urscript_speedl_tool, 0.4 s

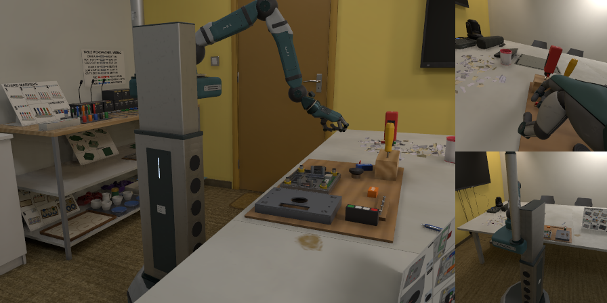R 449 285 1564, 35 87 35, 77 -5 -64, 16, tips 17 25 107, 17 69 108, 6 43 74. Base. Camera 416, 0 22 97, 100 1 0

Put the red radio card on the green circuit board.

speedl(in_tool([0.000, 0.000, 0.000, 0.00, 0.00, 0.00]), a=5)
rq_move(212)
set_thumb([0.000, 0.000, 0.000])
set_index([0.000, 0.000, 0.000])
set_middle([0.000, 0.000, 0.000])
set_base([-0.108, 0.000, 0.009])
